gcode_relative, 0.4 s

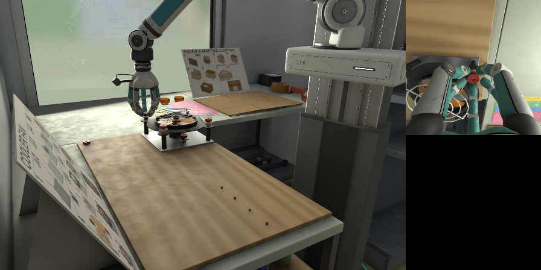R 417 -521 929, 0 0 -100, -92 -39 0, 30, tips 0 -23 147, 22 -7 147, 14 19 146, -13 18 146, -22 -7 147. Base. Camera 1072 445 1243, -66 -67 -33, -71 70 1

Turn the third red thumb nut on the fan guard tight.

G91 G1 X0.4 Y0.4 Z-3.3 A-0.2 B-0.3 C6.0 S30.0
M100 (thumb) 0.0 1.0 0.8
